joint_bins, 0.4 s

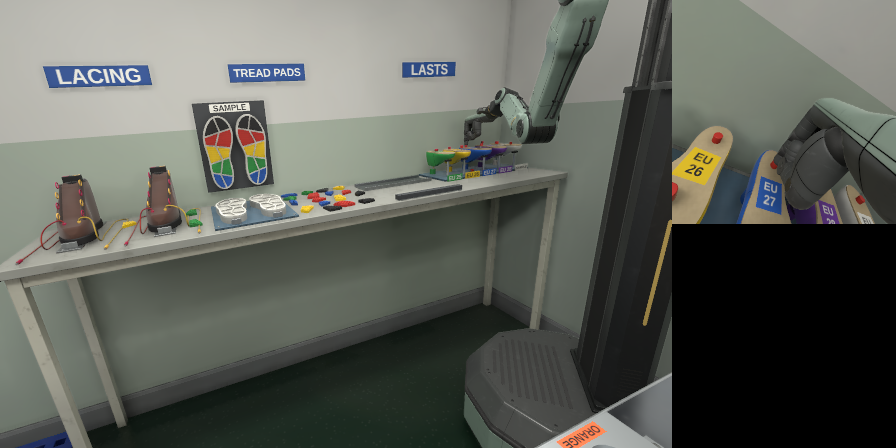R joints 77 25 89 25 -65 -22, 345 -638 955, 26 -17 -95, 56 -78 29, 0, tips 27 53 97, 23 57 149, 8 52 90, -13 49 80. Torso joints 672. Base. Camera 292 1085 1111, 38 -87 -31, -92 -38 -7

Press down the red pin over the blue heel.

128 128 128 128 128 128 0 128 128 128 128 128 128 128 128 128 128 128 128 128 128 128 128
